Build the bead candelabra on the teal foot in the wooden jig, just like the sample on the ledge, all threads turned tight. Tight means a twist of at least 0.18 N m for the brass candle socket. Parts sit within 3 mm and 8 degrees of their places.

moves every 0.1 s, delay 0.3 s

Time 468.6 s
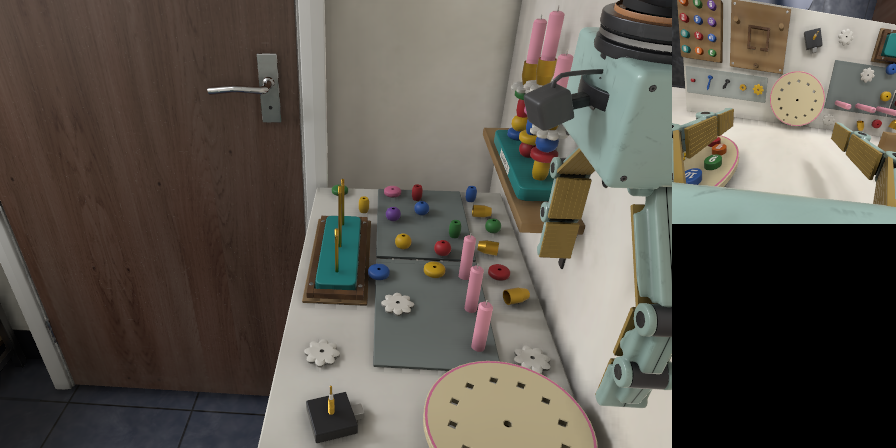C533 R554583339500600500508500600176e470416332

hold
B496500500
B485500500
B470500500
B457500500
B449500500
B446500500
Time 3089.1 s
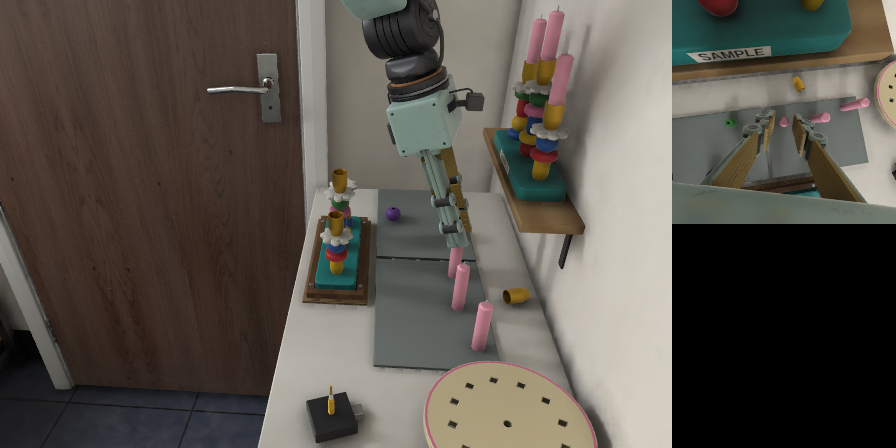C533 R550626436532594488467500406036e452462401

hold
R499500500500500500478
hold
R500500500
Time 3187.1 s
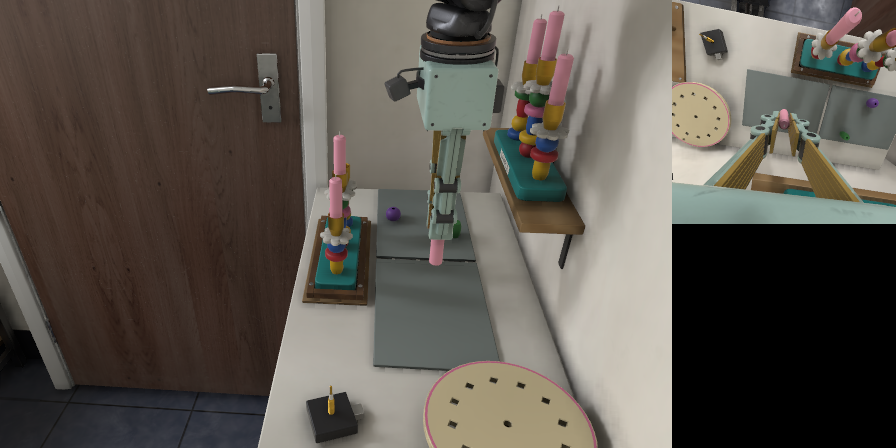C533 R535602419501600499503501600019e448444381

R476475537500498501500
R476478537501498501500
R476482540501498501500
R474484543501498501500
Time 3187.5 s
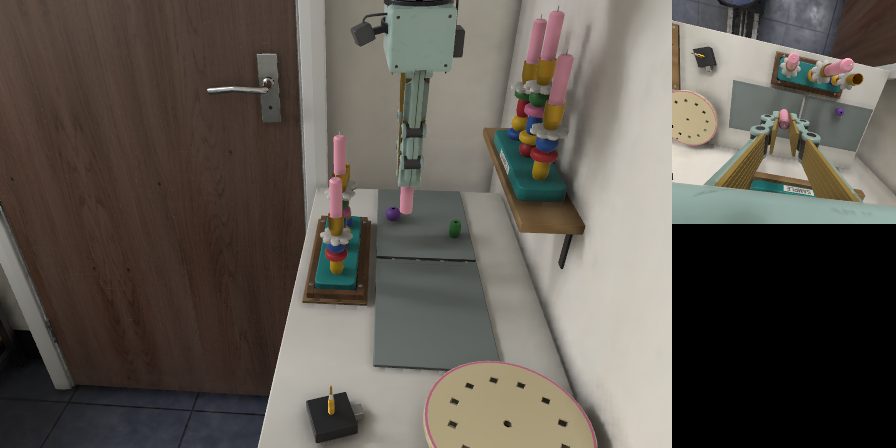C533 R524589436501600499500501600019e438437388

R471492546500498501500
R471499545500498501500
R476506539501498501500
R481509530
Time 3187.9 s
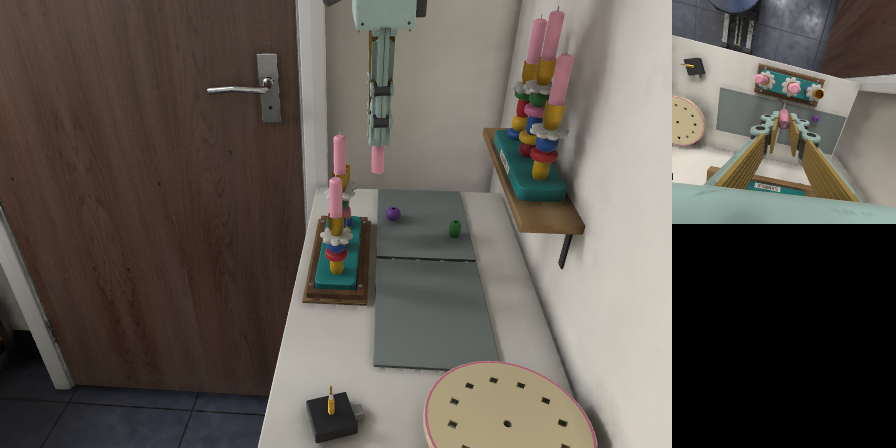C533 R513581453501600500497501600019e430435396

R489512517502499501500
R495513508
R500510501
hold
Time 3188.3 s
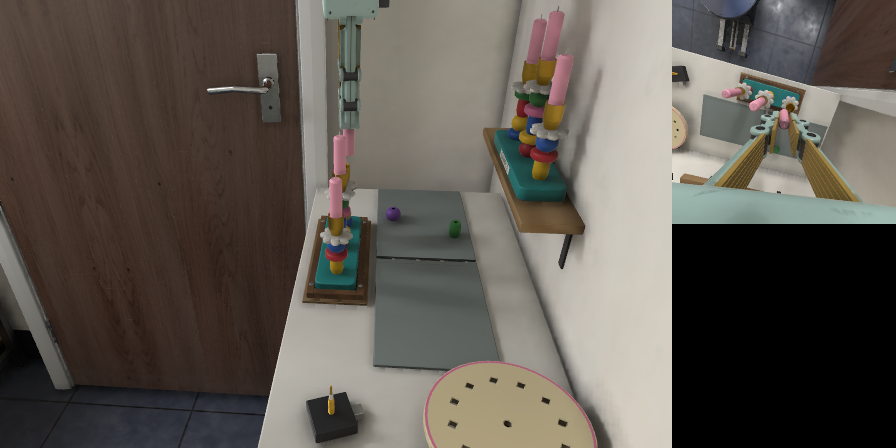C533 R503584469501600499495501600019e426438404

hold
hold
R500505501
R499511501
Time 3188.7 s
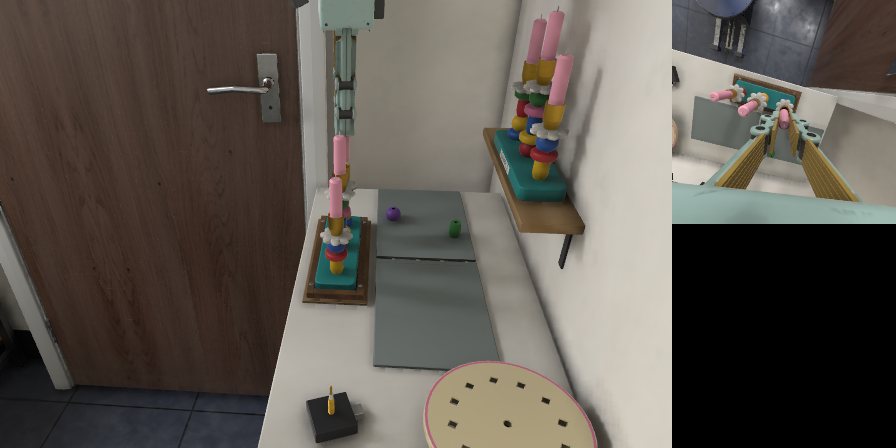C533 R503587469500600500495500600019e427439405

R500514501
R500512500
R500511500
R500511500
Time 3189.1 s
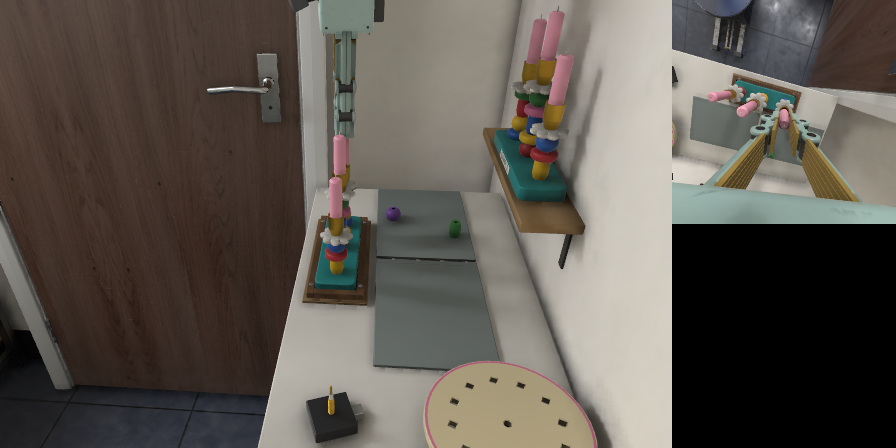C533 R502591470500600500495500600019e428440406

R500507500
hold
hold
R500500500500500500510
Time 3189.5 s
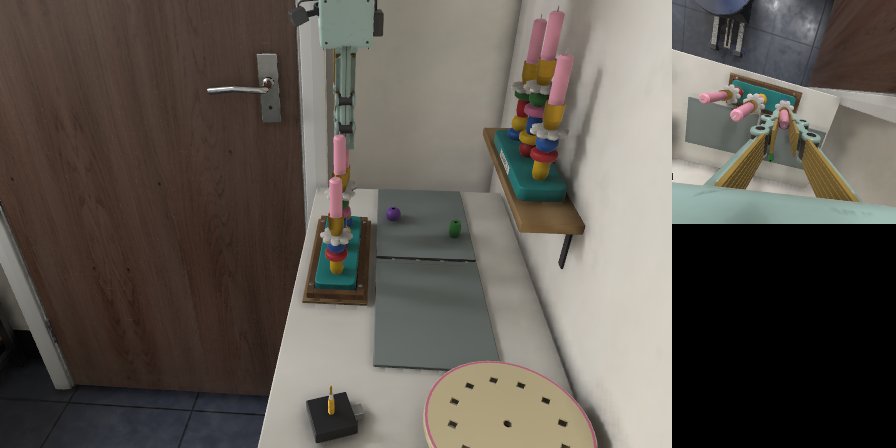C533 R502595470500600500495500600019e429442407

hold
hold
hold
hold
hold
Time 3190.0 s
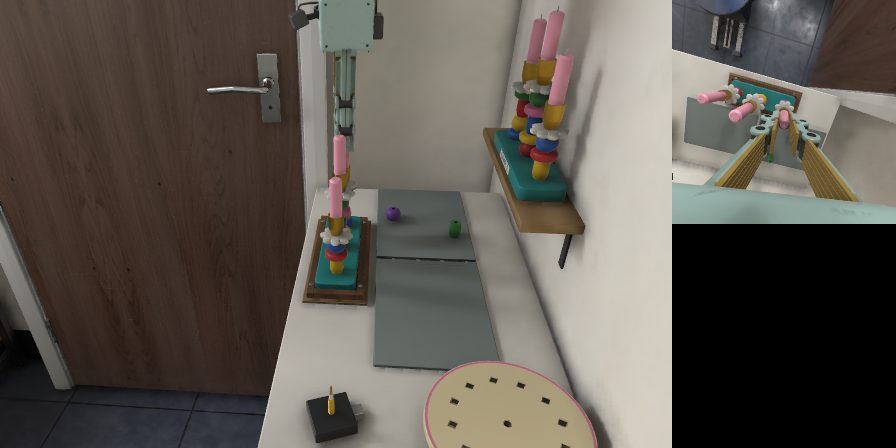C533 R502595470500600500495500600026e429442407

hold
R500487500
R499472499
R497460498
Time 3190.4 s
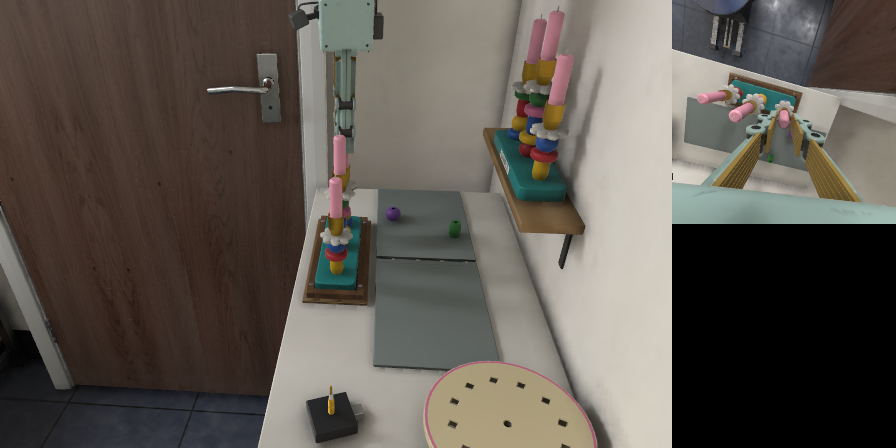C533 R502595470500600500495500600029e429442407

R495458498500501499540
R491463497499505495540
R487468495497509490540
R483477494496512487540
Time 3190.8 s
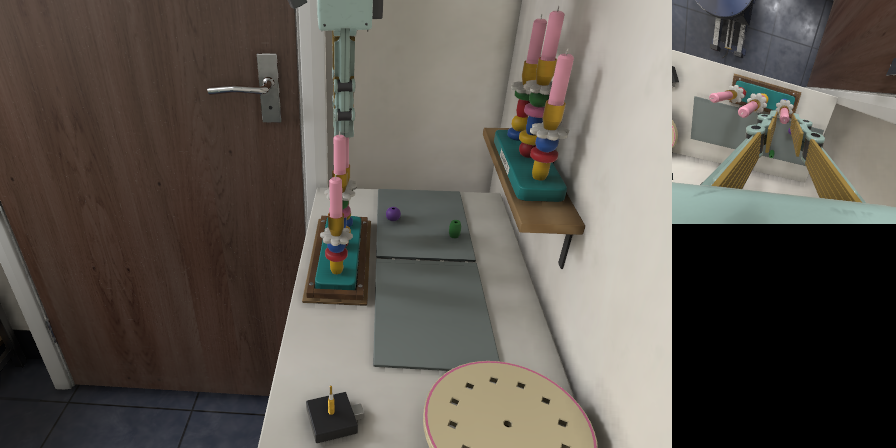C533 R502583469501600501495499600029e424435403

R480486493496512487540
R481498493496512487540
R484507494496512487540
R485515495496511487540
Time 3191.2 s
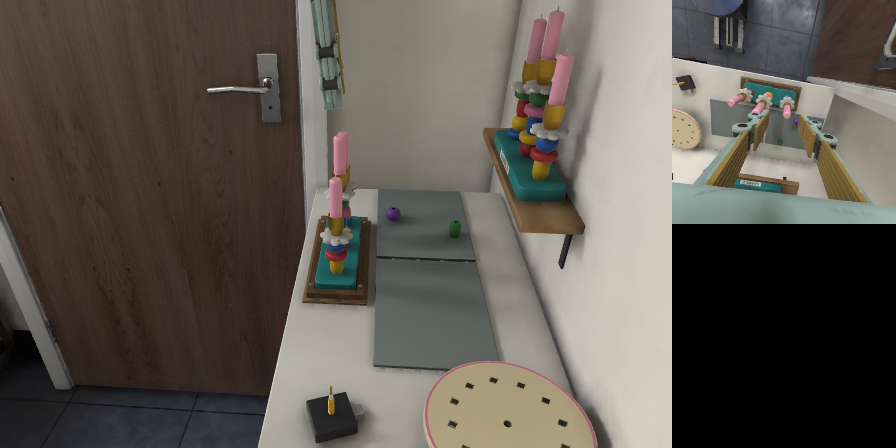C533 R495570466517598496511502599080e410423400

R486518495497511487540
R486522495497511487540
R486524495497511488538
R489521496497509491500
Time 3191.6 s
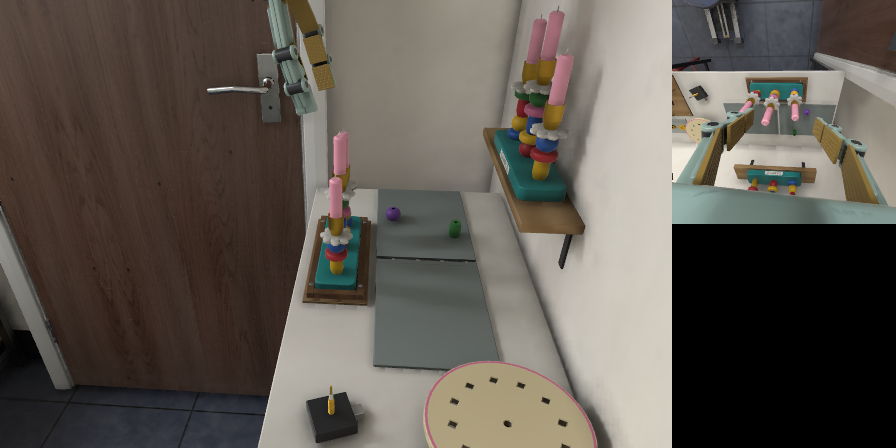C533 R489574464532594489526502596131e401421404

R493513497498506494500
R497506499
hold
R500501500499500500500
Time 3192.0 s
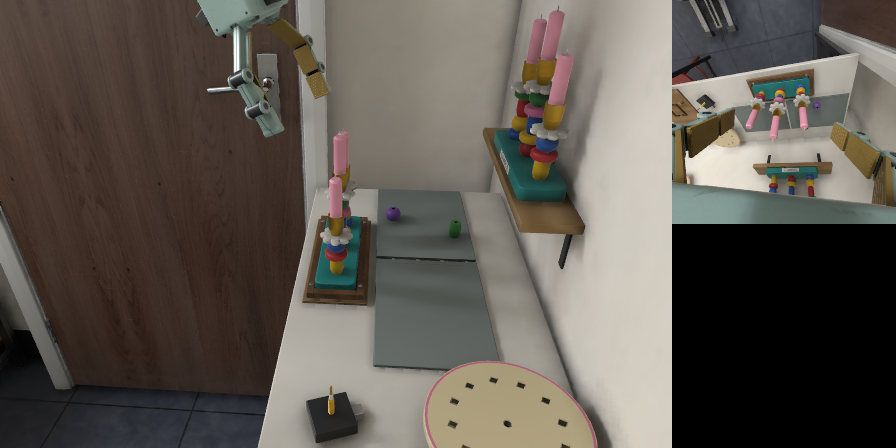C533 R484583462545587481540500592176e397424412

hold
hold
hold
hold
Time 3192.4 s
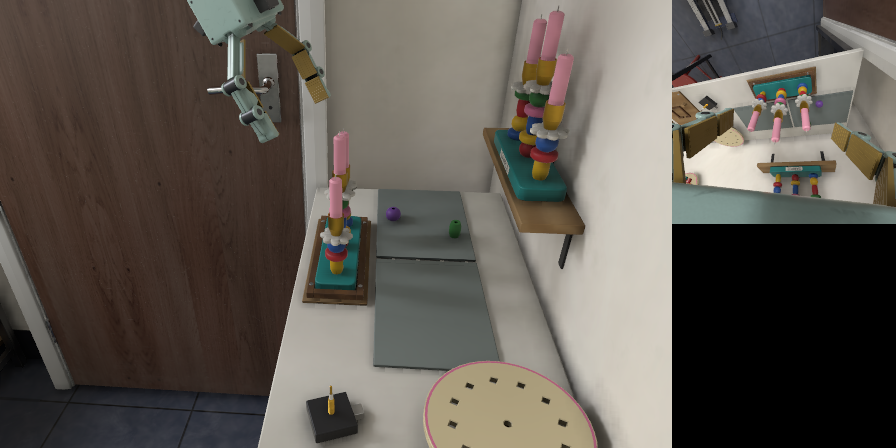C533 R483584462546586479541500591176e397425413

hold
hold
hold
hold
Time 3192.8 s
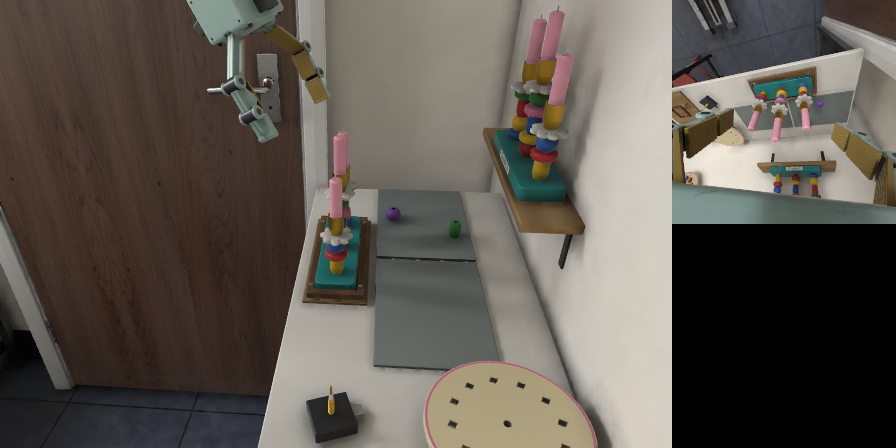C533 R483584462546586479541500591176e397425413

hold
hold
hold
hold
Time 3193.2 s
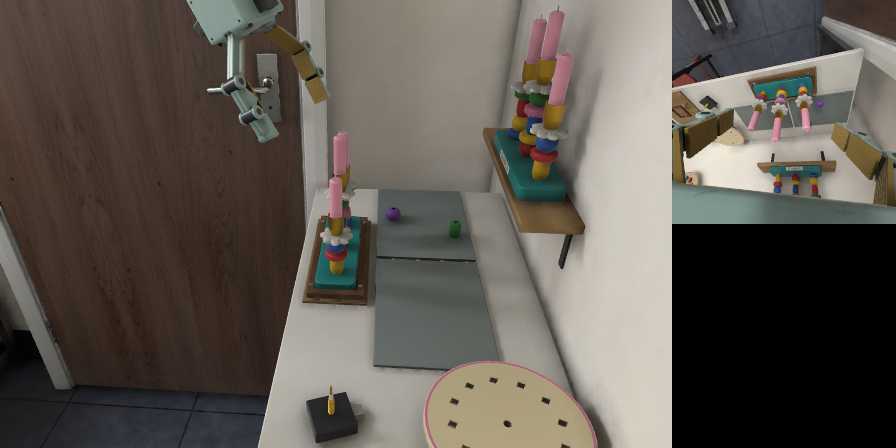C533 R483584462546586479541500591176e397425413

done
